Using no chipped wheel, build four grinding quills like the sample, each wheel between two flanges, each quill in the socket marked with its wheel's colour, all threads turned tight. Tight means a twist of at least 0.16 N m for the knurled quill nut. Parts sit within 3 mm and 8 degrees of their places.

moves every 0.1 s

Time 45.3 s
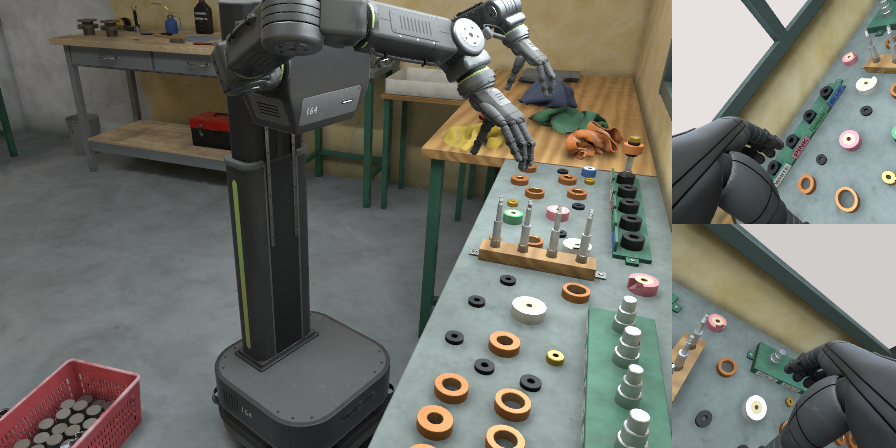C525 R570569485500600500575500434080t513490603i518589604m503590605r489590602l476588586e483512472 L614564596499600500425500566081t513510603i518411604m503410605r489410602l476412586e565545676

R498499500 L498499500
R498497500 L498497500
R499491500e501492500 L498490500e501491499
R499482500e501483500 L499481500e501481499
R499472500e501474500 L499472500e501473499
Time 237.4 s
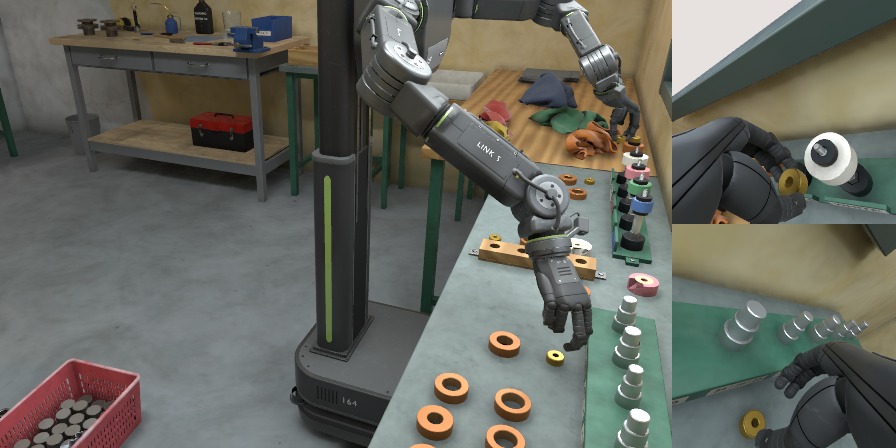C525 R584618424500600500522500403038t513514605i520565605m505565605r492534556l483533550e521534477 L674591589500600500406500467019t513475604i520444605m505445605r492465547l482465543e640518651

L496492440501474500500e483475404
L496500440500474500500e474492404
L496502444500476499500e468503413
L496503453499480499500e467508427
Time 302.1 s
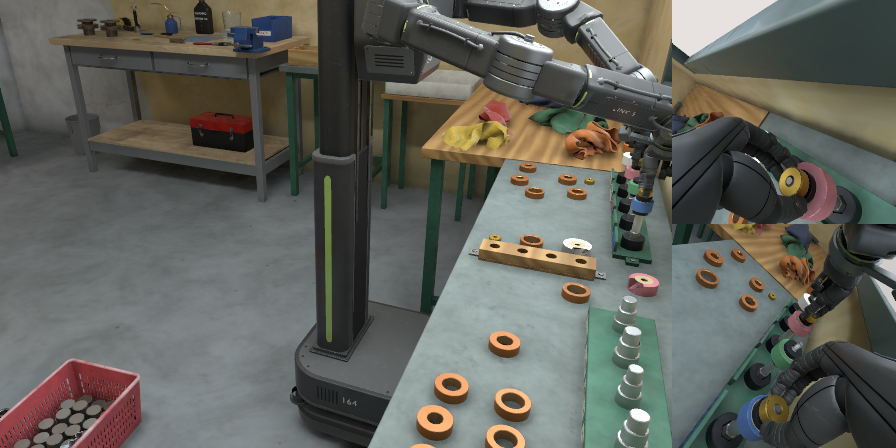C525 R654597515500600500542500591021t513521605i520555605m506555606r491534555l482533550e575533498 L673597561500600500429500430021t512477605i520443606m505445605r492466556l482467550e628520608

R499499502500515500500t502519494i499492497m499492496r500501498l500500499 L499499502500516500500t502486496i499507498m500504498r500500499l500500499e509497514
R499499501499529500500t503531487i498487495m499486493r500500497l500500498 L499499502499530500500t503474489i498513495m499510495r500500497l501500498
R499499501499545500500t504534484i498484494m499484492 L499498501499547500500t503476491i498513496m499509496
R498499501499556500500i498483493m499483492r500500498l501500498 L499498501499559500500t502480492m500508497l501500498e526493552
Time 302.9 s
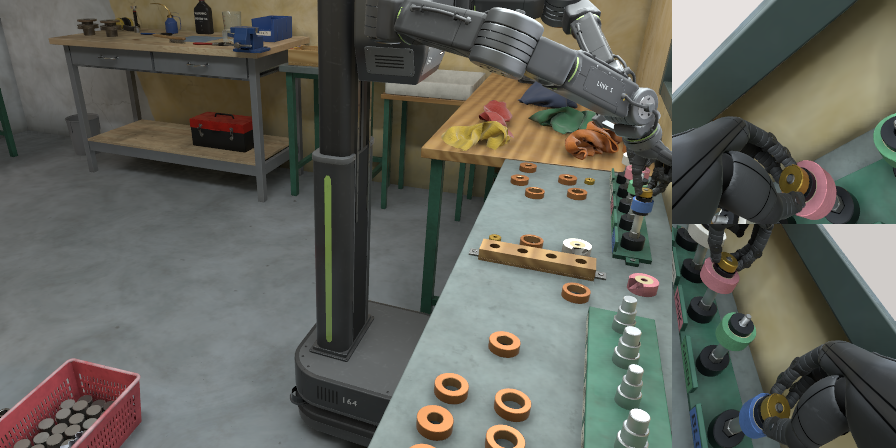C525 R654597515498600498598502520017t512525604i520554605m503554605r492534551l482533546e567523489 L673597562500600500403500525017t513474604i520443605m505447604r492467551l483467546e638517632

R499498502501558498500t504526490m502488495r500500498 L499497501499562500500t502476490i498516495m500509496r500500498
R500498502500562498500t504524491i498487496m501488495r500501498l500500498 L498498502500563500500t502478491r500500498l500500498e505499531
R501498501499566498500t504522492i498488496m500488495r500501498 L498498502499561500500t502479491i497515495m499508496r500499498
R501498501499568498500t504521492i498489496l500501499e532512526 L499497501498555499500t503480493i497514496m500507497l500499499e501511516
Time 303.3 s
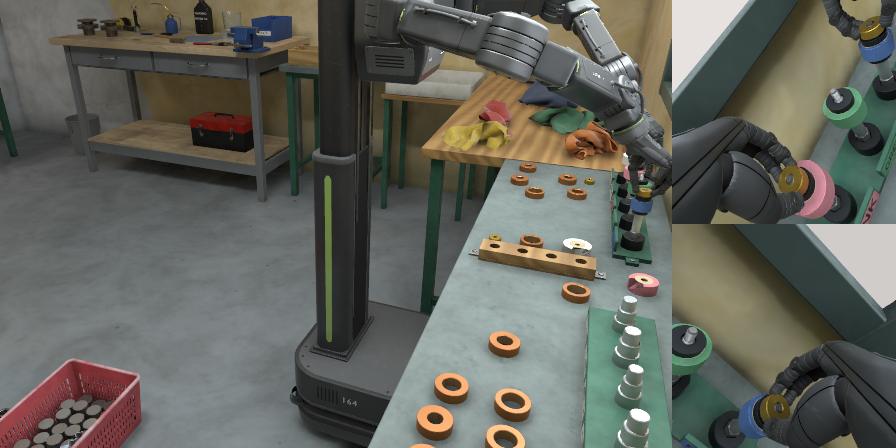C525 R654597515498600500590502455017t511524604i521554605m505555605r492534548l482533544e570524491 L673597562499600502440498580017t511474604i520443605m504446604r492466549l482467544e640516642

R500499501499567498500t504520493i497490497m499489496r500501499e539502533 L501497500498550499500t503482493l500499499
R499499501499562499500m499490496e542491538 L501497500498548499500t503481493r500499499e498550514
R498499501499558500500t505520493r500501499l500501499e542483542 L500497501498551499500l500499499
R498499501499559500500e545479551 L500498502498557500500
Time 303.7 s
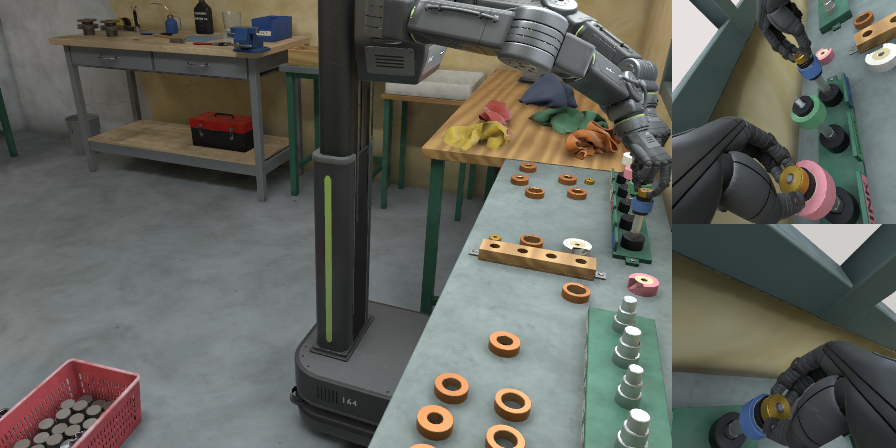C525 R654597515500600501543501410018t512524604i520555605m504555605r492535547l482535543e581523501 L673597562500600502489498599017t512474604i519443606m505446604r492465548l482466543e640527646

R498499501499561501500t504522492i498488496m501489495r500501499e545477560 L499498503498562500500
R499498501499549500500t504523491i498487495m501488495e536482553 L497498501498551501500t501482493r499499499
R499497501499531500500t504524490i498486495 L496498500498533500500
R499497501499515500500t504525490
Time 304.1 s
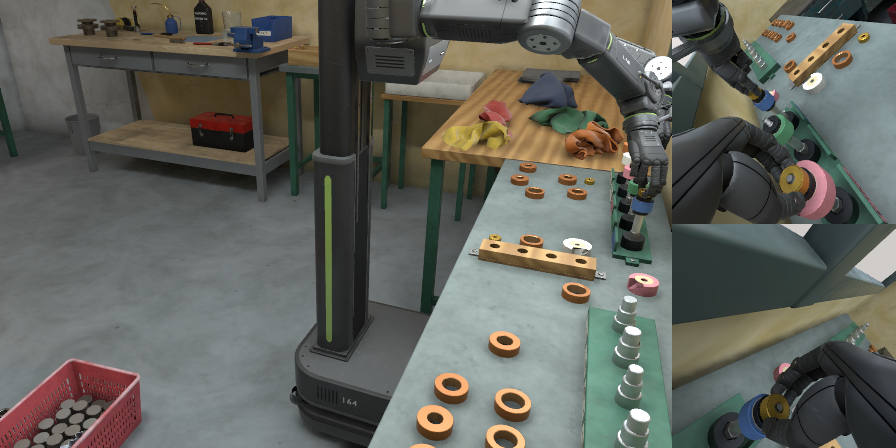C525 R654597515500600500496500400018t512524604i520554605m505555605r492536547l482535542e592516516 L674597562500600500538500592017t513474604i519443606m505446604r491464547l482465543e637536637

Rm499487495 Lt501486495i499512496m500504498r500499500l500499500
L497497501500502500500t501487496i499511497
hold
Rt504524491i498487496m500488495 Lt501485495
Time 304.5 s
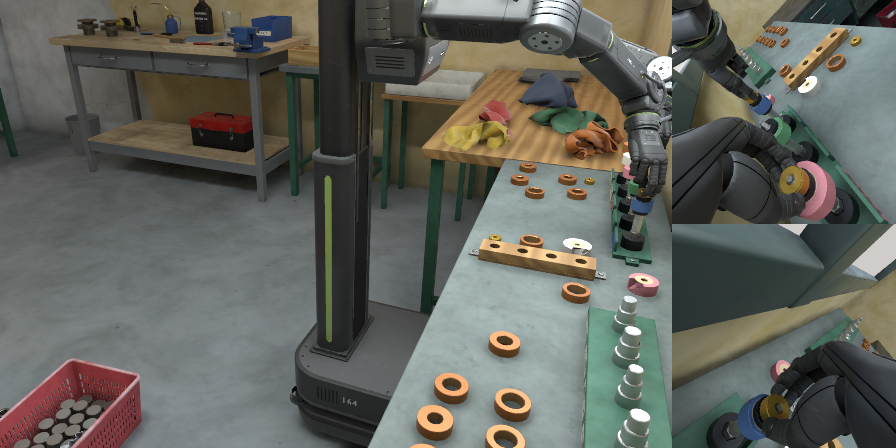C525 R654597515500600499492499400017t512524604i520554605m504554605r492536547l482535542e592516518 L673597562500600500541500591018t512475604i520443605m505446604r491464547l481464543e637536636

hold
Rt503523491i498488496m500489495 Lt501483494i499512496m500505498
Rt503522492 L498498501m500506498
Rt502514496i499492498m500493497 Lt501489497i499508498m500504499
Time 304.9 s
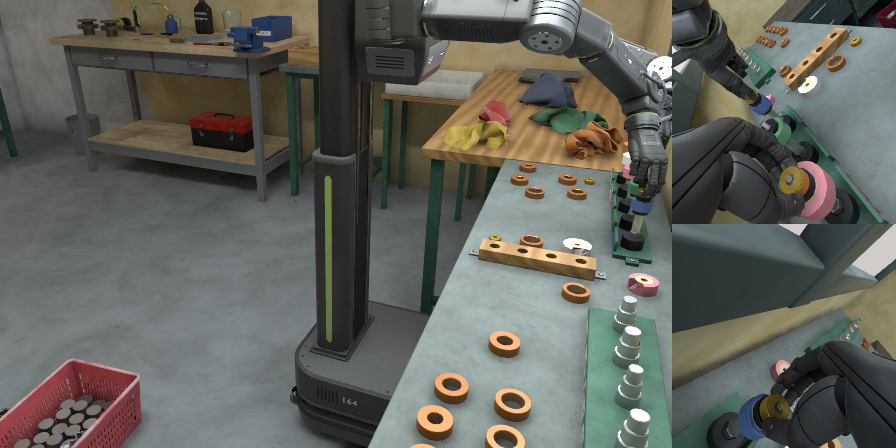C525 R654597515500600499492499400018t513524604i520555605m505554605r492536547l482535542e593516518 L673597562500600500541500591017t512475604i521444605m505446604r491464547l481464543e637536635

R499498501500499500500t500502500i500499500m500499500 L498498501500499499500t501498500i499501500m500501500
R499498501500493500500t500499500i500501500m500501500 L498498501500493499500t501501500i499499500m500499500
R499499501500479500500t500499500i500502500m500502500 L499498501500479499500t500501500i499498500m500498500
R498499501500465500500t500499500i500502500m500502500e488486481 L499498501500464500500t500502500i500498500m500498500
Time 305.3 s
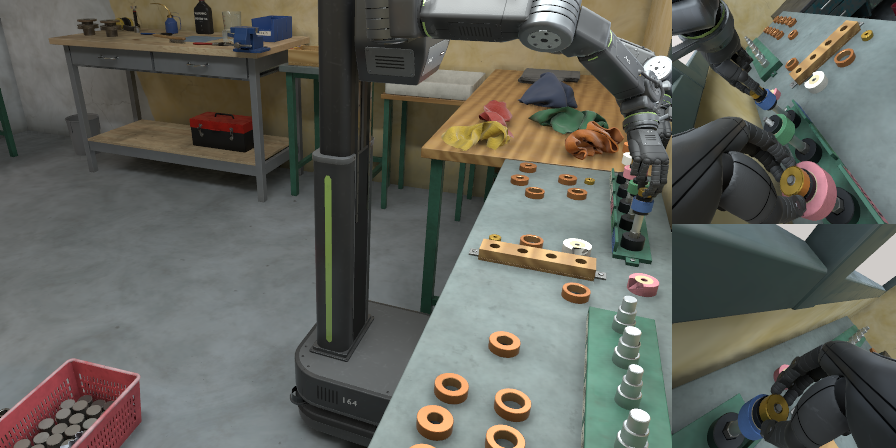C525 R654597515500600499504499400022t513522604i520557606m504556605r492536547l482535542e592515517 L674597562501600501530499595022t512477604i520441606m505444605r491464547l481464543e637536638

R498499501500453500500t500498500i500502500m500502500 L498498501500452500500t500502500i500497500m500497500
R497499501501447500500t500494500i500505500m500505500r500500501l500499502e475492464 L497498500499446500500t501505500i500496500m500495500r500501502l500501502
R497500501501444501500i500504500m501504500r500499503e467508456 L496498500498445500500i500498500r500502503
R498499500501443500500t500497500r500497504l501498505e463513455 L495498499498446501500r500502506l501502504e504468503
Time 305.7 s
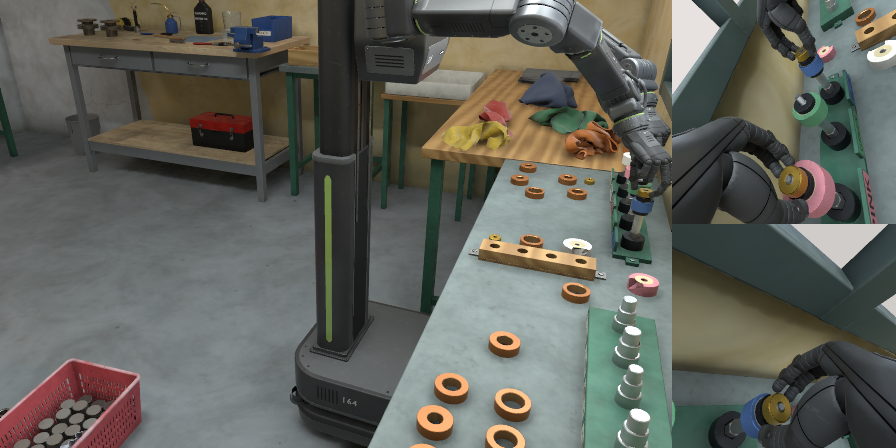C525 R654597516499600500557500418031t512517604i520561606m505561606r492535549l482534544e585512506 L674597562501600502474498596030t512481604i520438606m505440605r492465549l481465545e640527647

R498499499500441500500r500498505l500500503e461514458 L495499500498445501500i500501500l500501502
R499499499500437499500r500500504l500500502 L497499499498439501500l501502503
R498499500500434500500r500500503l500500501e467508471 L499498499498432499500t500501500r500500502l501501503
R498499500501435500500r500500503l501499503e475503480 L501497499498428498500r500500502
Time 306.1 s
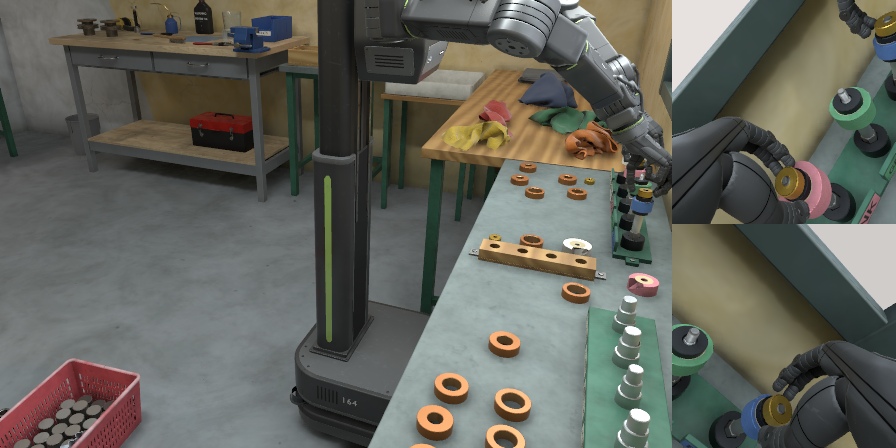C525 R654597516498600499596502472032t512517604i520562606m505561606r492534553l482533547e574515494 L672598562498600502420498560031t512482604i520439606m505439605r492466554l482467548e640523645

R498499499501439499500 L501497499498434498500
R500498498501446498500e488510491 L501497500499454498500r500500501l500500501
R502497498501451497500l500500501 Lr500500501
R503497499501452498500e488548495
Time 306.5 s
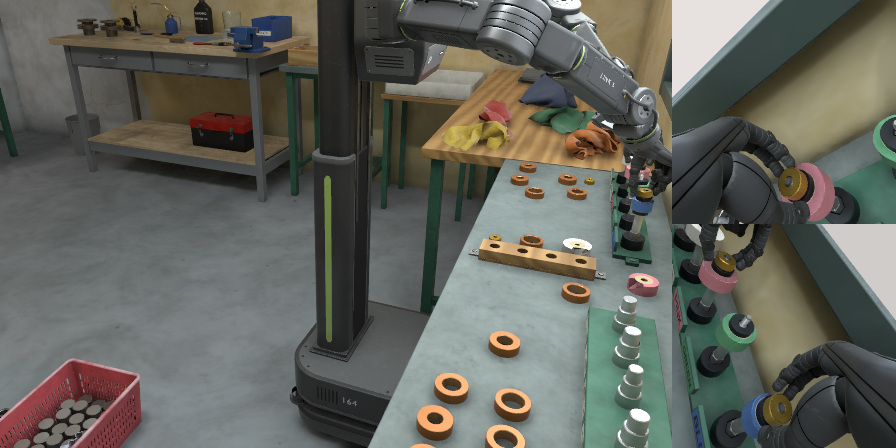C525 R654597515498600499595502531032t512517604i520562606m505562606r492534555l482533550e569517490 L673597561500600500401500516031t512483604i520439606m505439605r492466555l482467550e639526637

R501498500501449499500
R499499500501442499500
R498499501502436499500
R498498503502446498500
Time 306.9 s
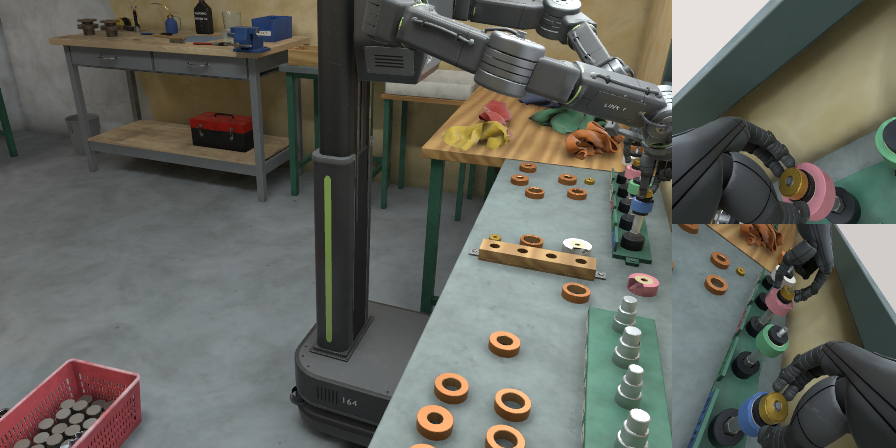C525 R654597514498600498560503580032t512517604i520562606m505562606r492534555l482533550e570531493 L673597562500600500401500515031t512483604i520439606m505439605r492466556l482467550e639526636

R498498504502465498500
L499499501
hold
R498499501500498500500
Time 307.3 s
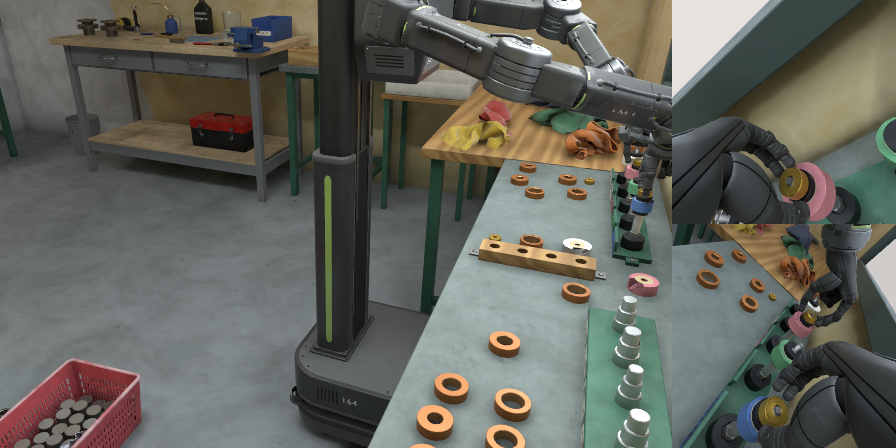C525 R654597515500600500541500591032t512517604i520562606m505562606r492534555l482533550e575534497 L673597562500600500401500515031t512483604i520439606m505439605r492466556l482467550e639526636

hold
hold
hold
hold
Rt500504500i500495500m500495500 Lt500496500i500505499m500503500
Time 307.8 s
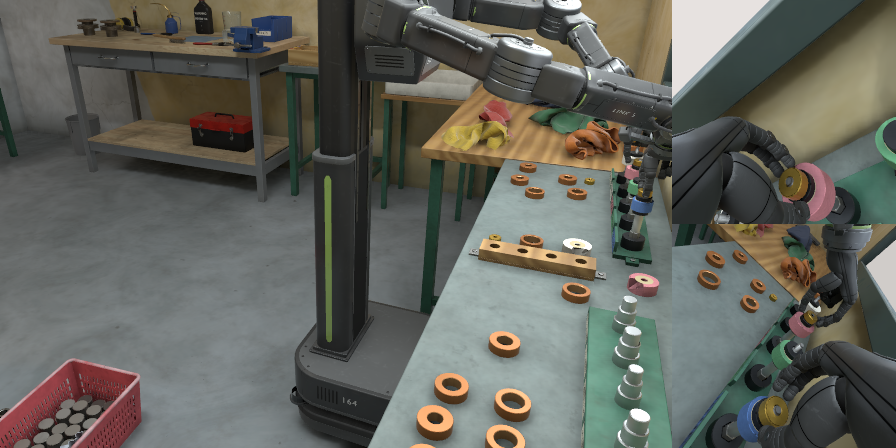C525 R654597515500600500541500591032t512517604i520562606m505561606r492534555l482533550e575535498 L673597562500600500401500515031t512483604i520439606m505439605r492466556l482467550e639526636

R499499501499501500500t500505500i500494500m500494500 Lt500495500i500506499m500504500
Ri500494500m500494500 Li500506500m500504500
Rt500504500i500494500m500495500 Lt500496500i500504500m500504500
R499499501500501500500t501500500i499498500m500499500 L500499501500501500500t500496500i500499500m500504500
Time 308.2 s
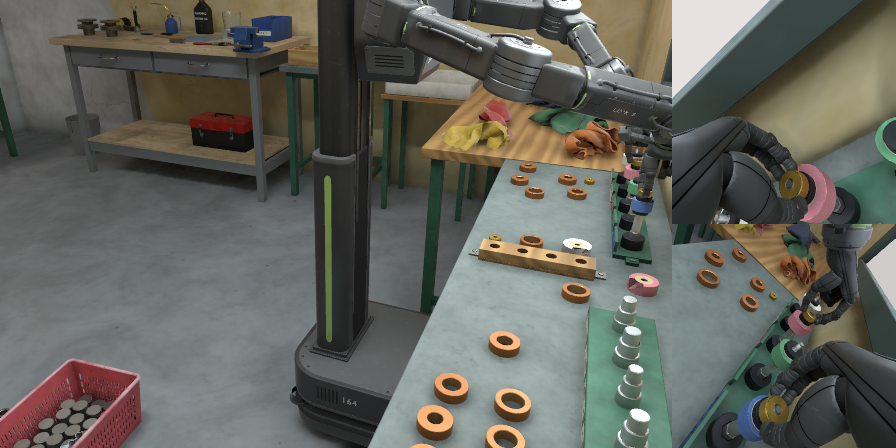C525 R654597515500600499542501591022t513521605i520555606m506555606r492534555l482533550e575534498 L673597562500600500401500515022t512478604i520444605m505444605r492466556l482467550e639526636

R499499501500503500500t501514496i499493498m499493497r500500499l500500499 L499499501500504500500t501500500i500501500m500499500
R499499501500516500500t503527490i498488495m499488494r500500498l500500498 L499499501500516500500t501489497i499507498m500504498r500500499l500500499
R499499501500530500500t504534485i498484493m499484492l501500498 L499499501500530500500t502479492i498513496m500509496r500500497l500500498
R499499501500546500500t504531486r500500497l501500498e475485477 L500499501499545500500t501480494i498511497l501500498e505493525
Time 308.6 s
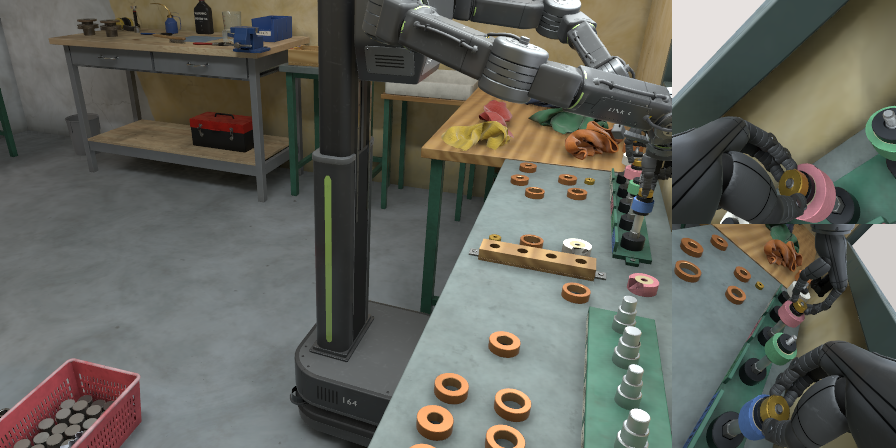C525 R654597515499600499558502581017t512524604i521553605m505554605r492534553l482533548e572534495 L673597561500600501406499534019t513476604i520445605m505445604r492466554l482467548e639526639

R498499501500555499500t504532486i497484494m500483493l501500498 L499499502499555500500t502477491i498513496m500510496l501499498
R498498502500557499500t504530487m500484493r500500498 L498499502499558500500t502474489i498515495m499512495r500500498l501499498
R498499503501554498500t504529488i497486495m499485493r500500498l500500498 L499499502499556499500t503471487i498517494m499514494r500500498
R498499503502551498500t505525490i497488496m498487494r500500498l500500498e497487496 L500499501499553499500t503469485i497519493m499515493r500500498l500500498
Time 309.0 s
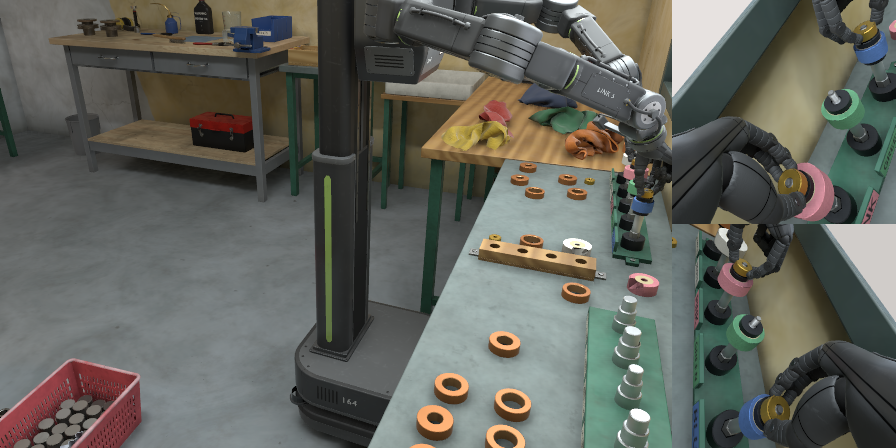C525 R654597515498600498594502534017t510524604i521552605m505554605r492534551l483533546e567525489 L673597562499600501442498582018t513475604i520445605m504445604r492466552l483467546e640523646

R498499503502551498500t505522492i498490497m499488495r500500498 L502499501499551499500r500500498l500500498
R499498501501552498500t505520493i498491497m500489496r500500498l500501498 L501498500498550499500t502471486r500500498e497534499
R500498500500546498500t505518494i498491497m501490496 L500498500498544500500t500472487i498519493m501513494r500500498l500500498
R501498500500532498500r499501498 L498498501498531500500t498473488i499519493m502512495r500499498
